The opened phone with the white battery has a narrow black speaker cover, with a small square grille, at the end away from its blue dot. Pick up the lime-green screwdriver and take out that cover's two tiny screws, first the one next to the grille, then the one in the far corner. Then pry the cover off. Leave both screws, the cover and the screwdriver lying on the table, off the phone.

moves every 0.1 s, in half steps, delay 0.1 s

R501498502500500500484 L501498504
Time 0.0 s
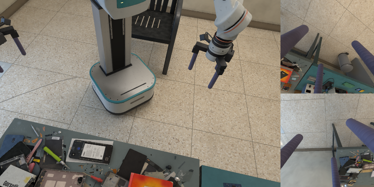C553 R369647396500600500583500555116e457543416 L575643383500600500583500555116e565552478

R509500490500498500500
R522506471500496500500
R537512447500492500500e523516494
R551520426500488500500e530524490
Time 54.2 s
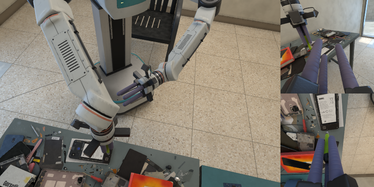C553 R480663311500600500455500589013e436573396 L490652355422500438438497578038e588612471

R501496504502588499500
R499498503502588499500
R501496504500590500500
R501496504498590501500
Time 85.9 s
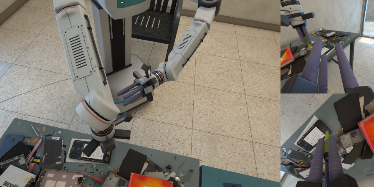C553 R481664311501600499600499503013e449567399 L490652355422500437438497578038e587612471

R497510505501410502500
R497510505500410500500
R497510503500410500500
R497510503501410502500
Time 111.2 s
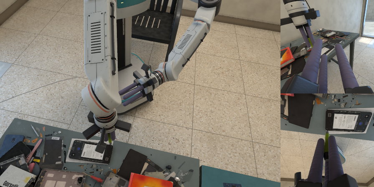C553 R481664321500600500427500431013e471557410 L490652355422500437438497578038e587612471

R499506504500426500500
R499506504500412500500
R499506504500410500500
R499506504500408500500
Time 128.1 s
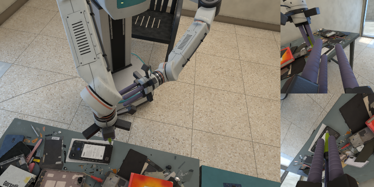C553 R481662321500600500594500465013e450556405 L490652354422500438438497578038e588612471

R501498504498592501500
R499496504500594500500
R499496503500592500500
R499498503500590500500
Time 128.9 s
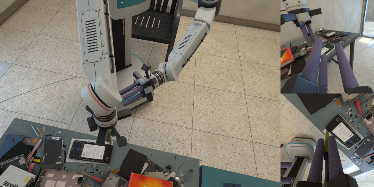C553 R481662321500600500480500402013e465555409 L490652354422500437438497578038e587612471

R499498504500588500500e551524506
R501498504498558501500
R503496503498522501500
hold
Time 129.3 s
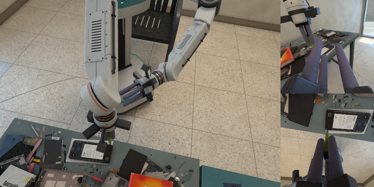C553 R481662321500600500428500430013e473557411 L490652354422500438438497578038e587612471

hold
hold
hold
R501502504
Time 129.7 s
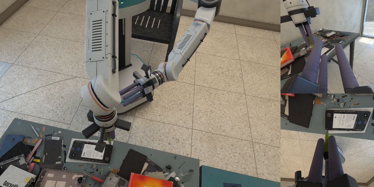C553 R481662321500600500427499432013e473557411 L490652354422500438438497578038e587612471

R501506504
R501506504
R501504504
R499506504
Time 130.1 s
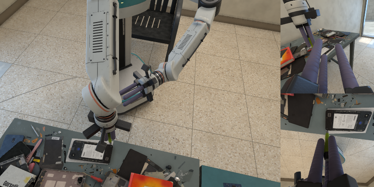C553 R481663321500600499427499432013e473557411 L490652355422500437438497578038e587612471

R499508503502494499500
R499508503502462499500
R499508503500430500500e488510489
R499508504500416500500
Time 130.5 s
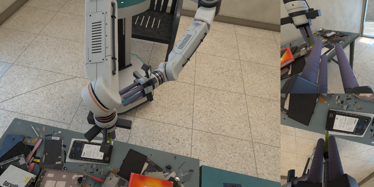C553 R481663321500600500442500419013e472558410 L490652355422500437438497578038e587612471

R501508504500410500500
R499508504500408500500
R499508504500408500500
R499508504502408499500
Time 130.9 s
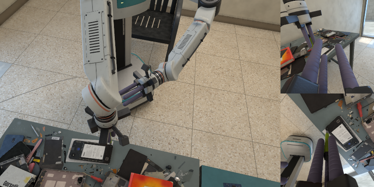C553 R481663321500600499506499400013e468556409 L490652355422500437438497578038e587613471

R499508504502408499500
R499508504500408500500
R499508504500408500500
R499508504502406499500
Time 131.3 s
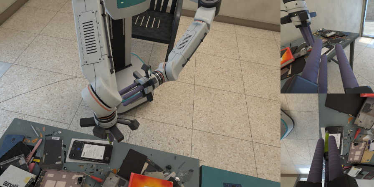C553 R481663321500600499569500427013e461555408 L490652355422500437438497578038e587613471

R499508504502406499500
R497508505500406500500
R497508505500404500500
R499508504501404502500
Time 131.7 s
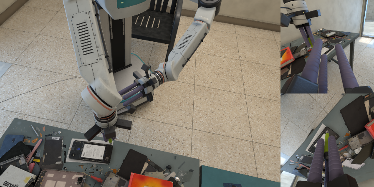C553 R481663321500600499599500490013e454556406 L490652355422500437438497578038e587613471

R499508504501404502500
R499508504502404499500
R497508505502404499500
R497508505500404500500
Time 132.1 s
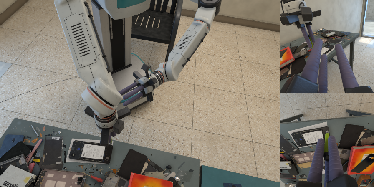C553 R482663321500600500581500559013e447557404 L490652355422500437438497578038e587613471

R497508505500404500500
R497508505501404502500
R497508503501404502500e469530483
R497508503501404502500e469532483
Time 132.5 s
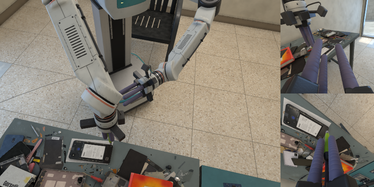C553 R482663321500600500521500598013e439560402 L490652355422500437438497578038e587613471

R497508503500406500500
R499508504500406500500
R499508504500408500500
R497508503500408500500
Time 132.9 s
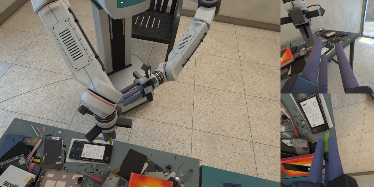C553 R482663321500600500453500588013e432564400 L490652355422500438438497578038e587612471

R497508503500408500500
R497508503500410500500
R499508504498408501500e482534489
R499508504498408501500
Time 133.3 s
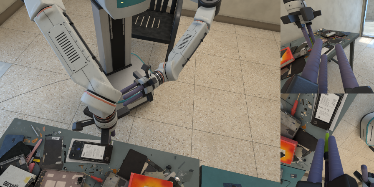C553 R481663321500600500407500538013e427569398 L490652355422500437437497578038e587612471

R497508503501410502500
R497508503501412502500
R499508503500412500500
R499506503500412500500
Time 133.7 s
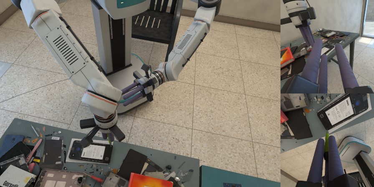C553 R481663321500600500404500471013e424574397 L490652355422500437437497578038e587612471

R499508503500420500500
R497508505500440500500
R499506504500458500500
R499508504500464500500e498520494
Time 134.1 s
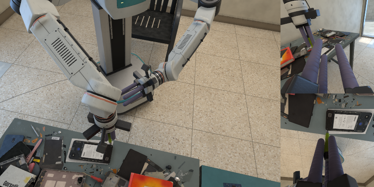C553 R481663321500600500431500427013e421577396 L490652355422500437438497578038e587612471

R499508503500464500500e498522494
R499508504500464500500e498522494
R499508504500468500500e494532494
R499508503500480500500e494534494
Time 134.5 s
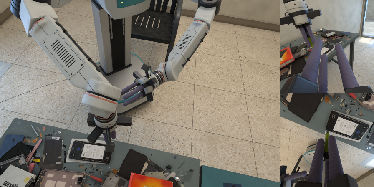C553 R482663321500600500453500412013e420580396 L490652355422500437438497578038e587612471

R497506503500492500500
hold
hold
R499496503
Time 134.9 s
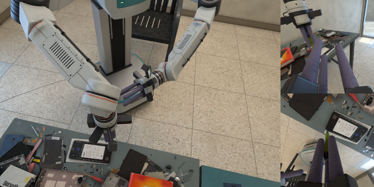C553 R481663321500600500458500409013e418583395 L490652355422500437438497578038e587612471

R499488503501506502500
R499488504500536500500
R501490504500570500500
R501494504500584500500
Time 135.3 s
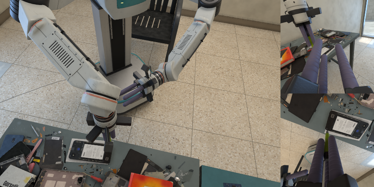C553 R481662321500600500441500419013e418582396 L490652354422500438438497578038e588612471

R501496504500586500500
R501498504500586500500e516492499
R501496502500586500500
R499498503500586500500
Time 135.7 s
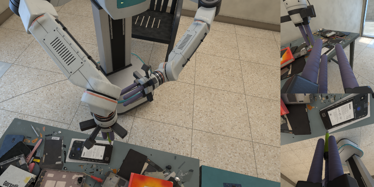C553 R481662321500600500404500472013e420577396 L490652354422500437438497578038e588612472

R499496503500588500500
R501496504500588500500
R501496504500586500500
R499498504500588500500e521490499
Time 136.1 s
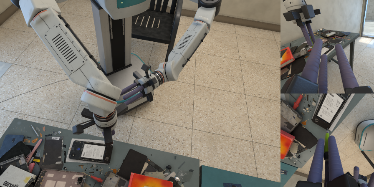C553 R481662321500600500408500538013e423573397 L490652355422500438438497578038e588612472

R501496502500590500500
R499496503500588500500
R501496502500588500500
R501496504500590500500
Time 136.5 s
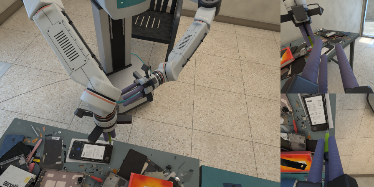C553 R481662321500600500452500588013e427568399 L490652354422500438438497578038e588612471

R501496504500590500500e528490501
R501496504500590500500
R499498503500592500500
R501498502500594500500
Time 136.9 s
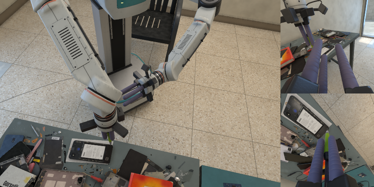C553 R481662321500600500520500598013e432564400 L490652354422500437438497578038e588612472

R499496504500594500500
R499496504500594500500
R499496504500592500500e532496502
R501496502500594500500
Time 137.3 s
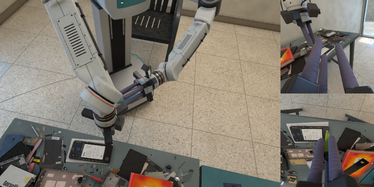C553 R481662321500600500580500560013e439559402 L490652355422500437438497578038e588612471

R501498502500594500500
R501498502500594500500
R501496504500594500500
R499496504500592500500
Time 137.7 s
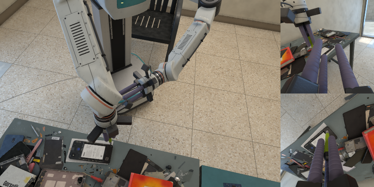C553 R481662321500600500600500491013e446556404 L490652354422500437438497578038e588612471

R499496504500592500500
R499498504500594500500e532506502
R501498502500594500500
R501498502500594500500
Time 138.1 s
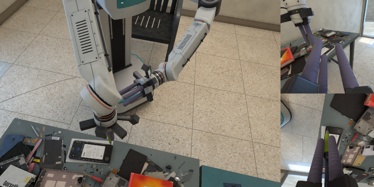C553 R481662321500600500569500428013e454555406 L490652355422500437438497578038e588613471

R501496504500592500500
R499498504500590500500
R499498504501590502500
R501498504501590502500
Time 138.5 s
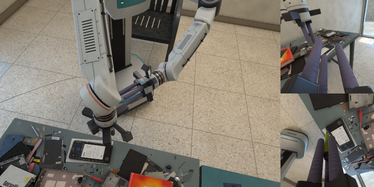C553 R481662321500600500506500400013e461555408 L490652355422500437438497578038e588612471

R501496502500590500500
R501496502500590500500
R499498504500586500500e546520505
R499498504498558501500
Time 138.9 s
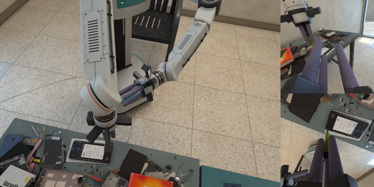C553 R481662321500600500441500419013e468556410 L490652354422500437438497578038e588612471

R501496504498522501500
R501496502500504500500
hold
hold
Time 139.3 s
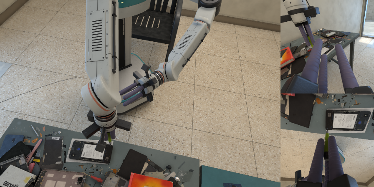C553 R481662321500600500427500432013e473557411 L490652355422500437438497578038e587612471

R501502504
R501504504500500500500
R501506504
R501504502
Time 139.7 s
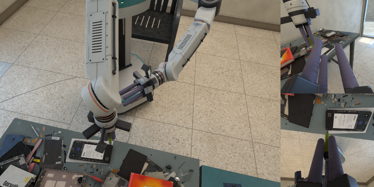C553 R481663321500600500427500431013e473557411 L490652355422500437438497578038e587612471

R499504504
R499508504500498500500
R499508504500470500500
R499508503500436500500
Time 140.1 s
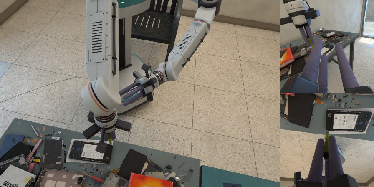C553 R481663321500600500430500429013e473558411 L490652355422500438438497578038e587612471

R499508503500416500500
R499508503500410500500e483510487
R499508504500410500500
R499508504500408500500
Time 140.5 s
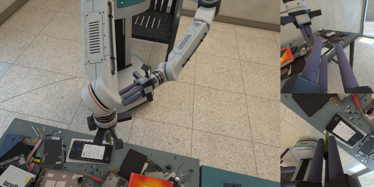C553 R481663321500600500485500401013e469557409 L490652355422500438438497578038e587613471

R499508504500408500500
R499508504502408499500
R499508504502408499500
R497508505502408499500
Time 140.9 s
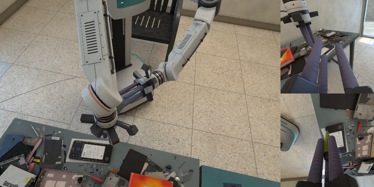C553 R481663321500600500552500414013e463556408 L490652355422500437438497578038e587613471

R497508505500406500500
R497508505500406500500
R499508504500406500500
R499508504502404499500
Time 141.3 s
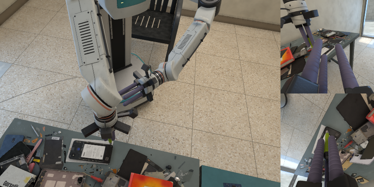C553 R481663321500600499595500468013e456555406 L490652355422500437438497578038e587613471

R497508505503404501500
R497508505500404500500
R497508505500404500500
R497508505501404502500
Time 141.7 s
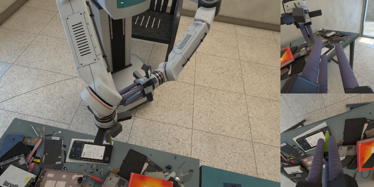C553 R481663321500600499592500540013e449557404 L490652355422500437438497578038e587613471

R499508504501404502500
R499508504502404499500e465528482
R497508505502404499500e465530482
R497508503500404500500e470530485
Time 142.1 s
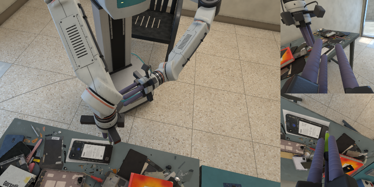C553 R482663321500600500542500591013e441559402 L490652355422500437437497578038e587612471

R497508503500404500500e474530486
R497508503500406500500e477530487
R497508503498406501500e477530487
R499508504498406501500e479530488
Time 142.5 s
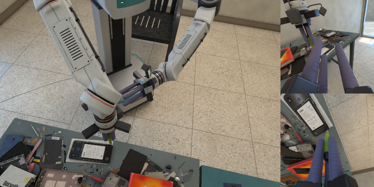C553 R481663321501600500472500596013e434563400 L490652355422500437438497578038e587612471

R499508504501408502500e485530488
R499508503501410502500e484532489
R497508503500410500500
R497508503500408500500
